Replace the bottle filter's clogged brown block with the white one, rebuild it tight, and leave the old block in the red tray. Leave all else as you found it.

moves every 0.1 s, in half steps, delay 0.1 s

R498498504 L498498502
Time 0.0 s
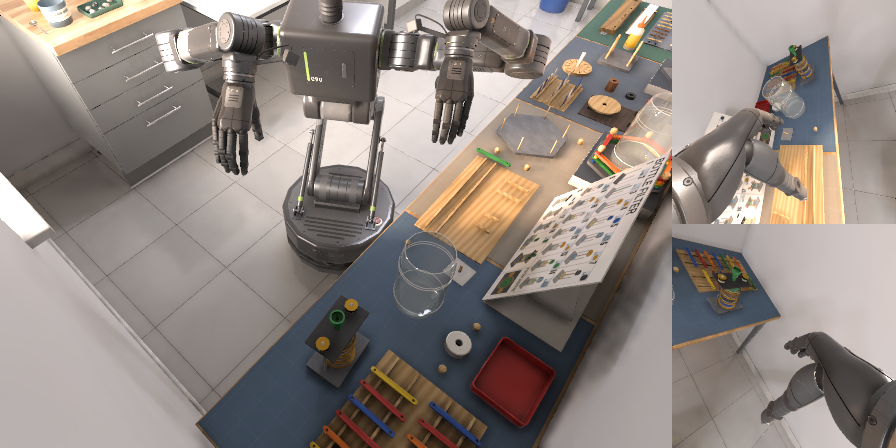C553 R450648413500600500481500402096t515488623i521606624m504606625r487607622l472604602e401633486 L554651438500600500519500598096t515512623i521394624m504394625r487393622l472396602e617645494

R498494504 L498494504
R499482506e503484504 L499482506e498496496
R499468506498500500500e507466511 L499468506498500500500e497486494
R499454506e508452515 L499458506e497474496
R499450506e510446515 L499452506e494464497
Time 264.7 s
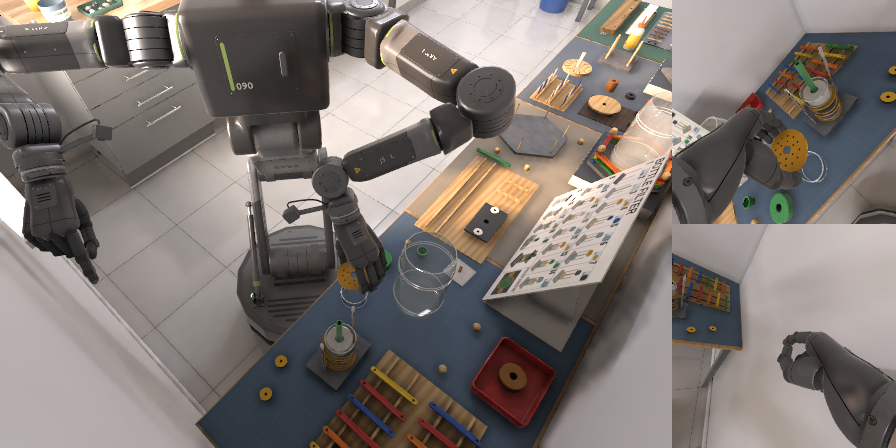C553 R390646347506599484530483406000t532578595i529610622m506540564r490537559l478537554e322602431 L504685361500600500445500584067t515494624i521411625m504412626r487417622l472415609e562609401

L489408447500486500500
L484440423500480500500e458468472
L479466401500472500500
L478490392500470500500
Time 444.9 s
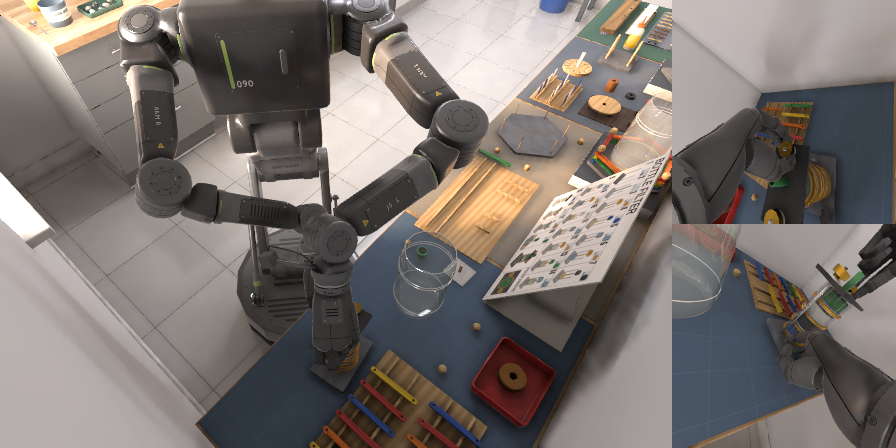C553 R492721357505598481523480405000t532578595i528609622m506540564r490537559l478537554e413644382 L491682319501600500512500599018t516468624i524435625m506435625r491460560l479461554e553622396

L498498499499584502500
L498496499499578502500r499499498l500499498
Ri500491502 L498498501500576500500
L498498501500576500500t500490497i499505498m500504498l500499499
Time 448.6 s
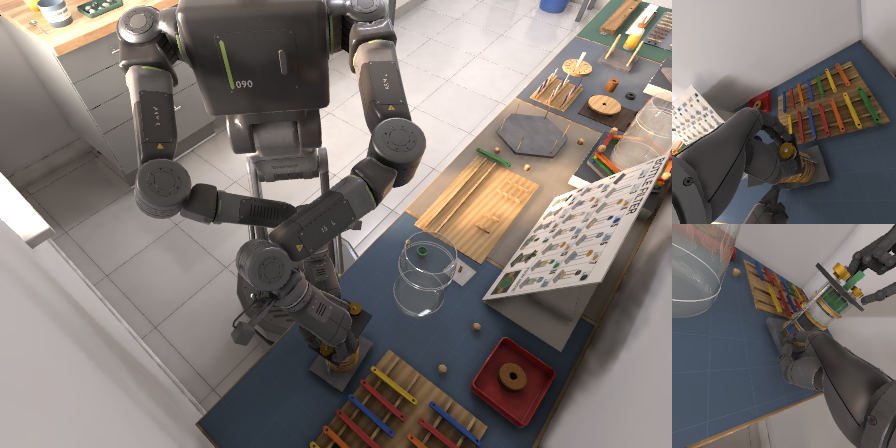C553 R492721357505598481523480405000t532578595i529610621m506540564r490537559l478537554e413644382 L491682319500600499408500538029t515475624i524431625m506431625r490460566l478461559e522626386

L499500502
hold
Ri499491503
Ri499490503 Lt500495500i500504500m501504500
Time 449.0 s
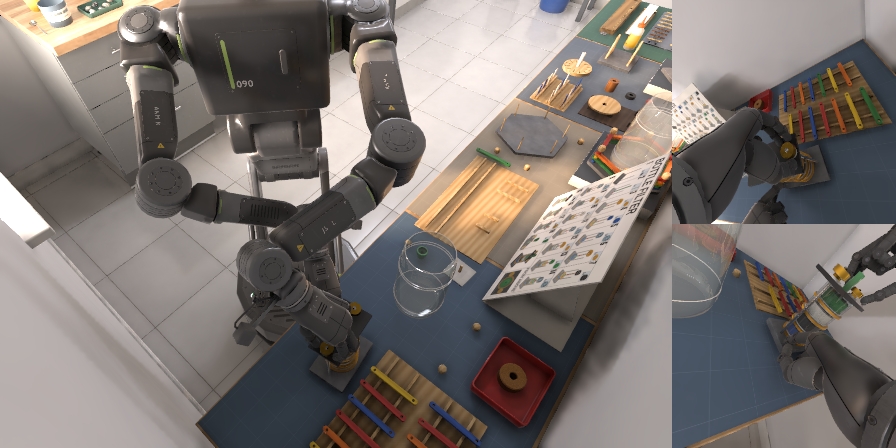C553 R492721357505598481523480405000t532578595i528610622m506540564r490537559l478537554e413644382 L491682319500600499408500538029t515475624i524431625m506431625r490460566l478461559e522627386

L499498502500502500500
Ri499491502 Li500504500
Ri500493502 L500498500500502500500t500500499i499500500m500499500
Ri500492502 L500498500500522500500t500494498i499502499m499501499r500500499l501500499
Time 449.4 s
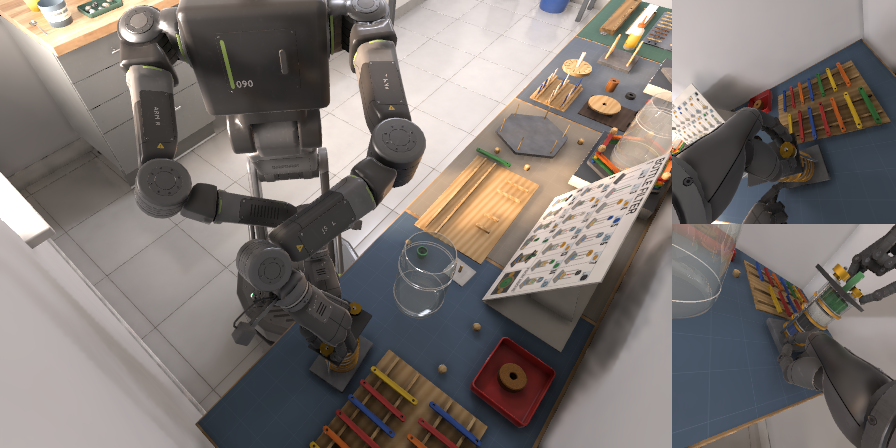C553 R492721357505598481523480405000t532578595i528609622m506540564r490537559l478537554e413644382 L491682319500600499408500539022t515472624i524435625m507435625r490460566l478461559e522627386

L500498500500560500500t501489497i499505499m499504499r500500497l501500497e562488509
L501498502500594500500t501494499i500503499m500502499
L503498503500608500500t500494499m500502500r500500497
L501498502500610500500t500492498i500504499m500503499r500500497l500500498
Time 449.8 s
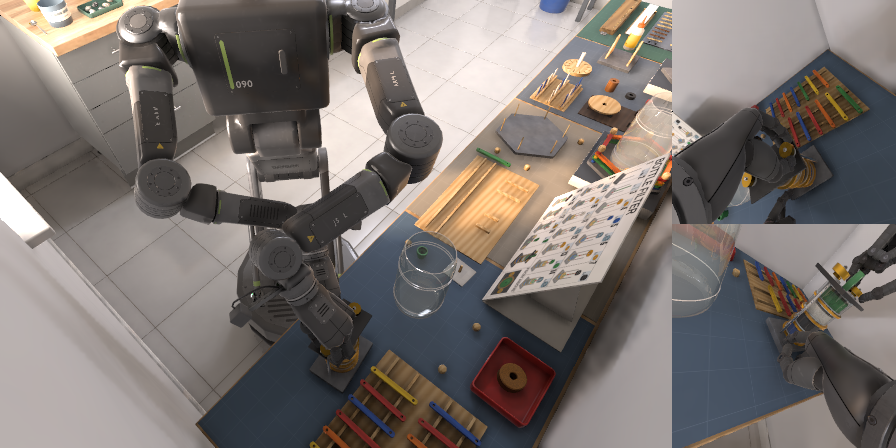C553 R492721357505598481523480405000t532578595i529610621m506540564r490537559l478537554e413644382 L491682319500600500434500575020t516470624i523435625m506435624r490460563l479460557e537625390

Ri499492503 L499498502500612500500t499490498i499505499m500504499l500500498e586488534
L499498502500610500500t499489497i499506499r500500497l500499498
L499498502499604502500t500487496i499507498m500505498r500500497l501499498
L499498502499596502500m500506498l500499498e542482522
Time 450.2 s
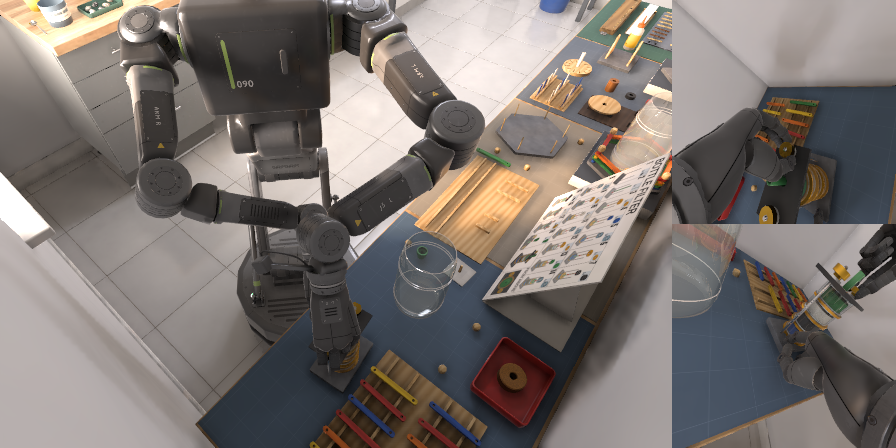C553 R492721357505598481523480405000t532578595i529610621m506540564r490537559l478537554e413644382 L491682319501600500503500600019t516469624i523435625m506435625r491460560l479460555e552623396

L500498500499588502500t500486496i499509498m500508498r500499498l500499498
L498498499499580502500r499499498l500500498
L498498499499578502500
L498498501500576500500m500507497r499499499l500499498
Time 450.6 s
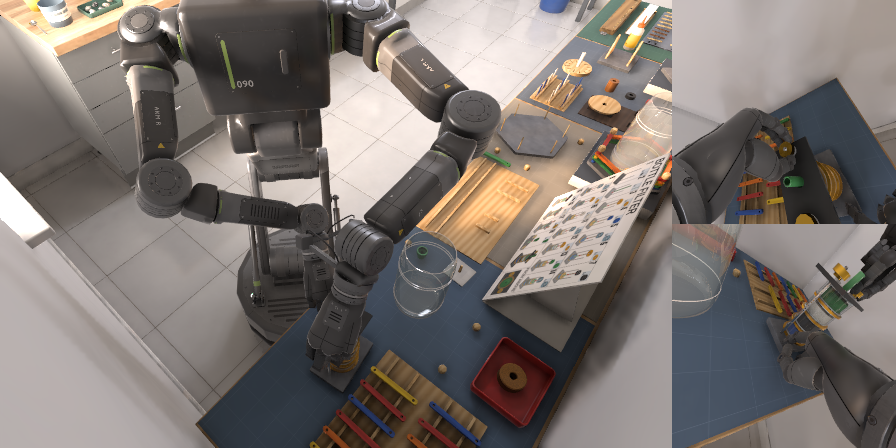C553 R492721357505598481523480405000t532578595i529610621m506540564r490537559l478537554e413644382 L491682319500600500564500577018t515469624i524436625m506436625r490459557l479459552e555622397

Ri499491503 L498498501500576500500
L498498501500580500500
L498498501500588500500r500498499
L498498501498588499500
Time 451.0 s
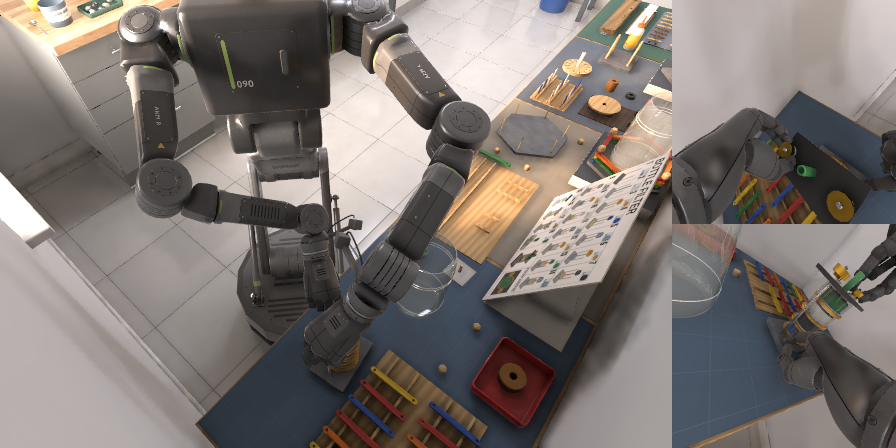C553 R492721357505598481523480405000t532578595i529610621m506540564r490537559l478537554e413644382 L492682319500600500592500540018t515469624i524436625m506436625r490459557l478458551e546627393

L498498501498560499500
hold
hold
hold
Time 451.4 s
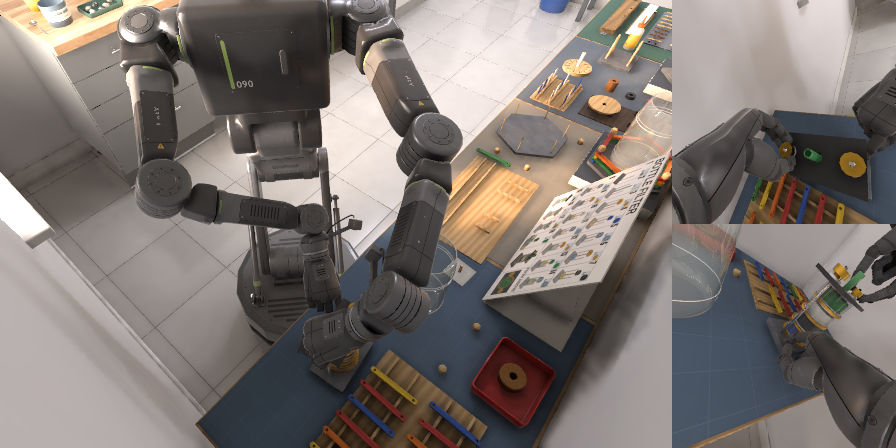C553 R492721357505598481523480405000t532578595i529610621m506540564r490537559l478537554e413644382 L491682319500600500600500506018t515470624i524437625m506436624r490457556l478458550e537627390

L498498501t501488496i499505498m500505498
L498498501500492500500t500496499i500502499m500502499
L498498501500462500500t500501500i500499500m500499500
L499498502500430500500t500501500i500498500m500498500
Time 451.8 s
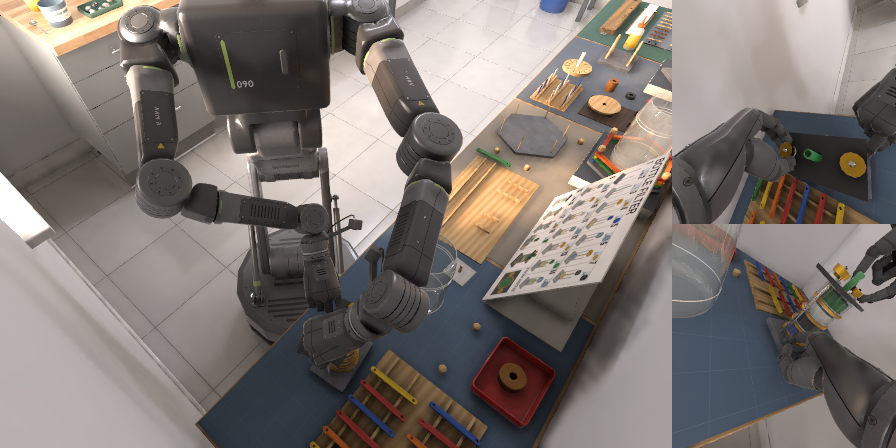C553 R492721357505598481523480405000t532578595i529610621m506540564r490537559l478537554e413644382 L491682318500600500599500516020t514471624i524437625m506436624r490457556l478458550e541627391

L499498504500414500500t501501500i500497500m500498500
L499498504499416502500t501502500i500497500m500497500e561478527
L498498501499420502500t501502500i500497500m500497500
L498498501500422500500t500502500
